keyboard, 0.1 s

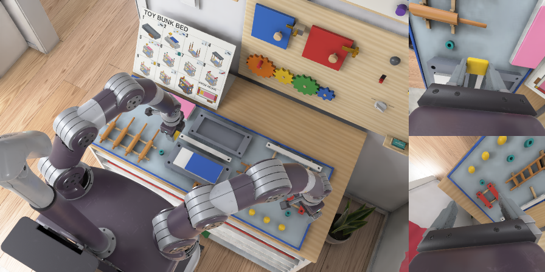R 316 1320 365, 0 100 0, -53 0 85, 94. L -128 1410 685, 0 100 1, 47 -1 89, 45. Base. Camera 2188, -1 90 43, 100 1 0

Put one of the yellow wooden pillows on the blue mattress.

L> d9 r5 s21 x11
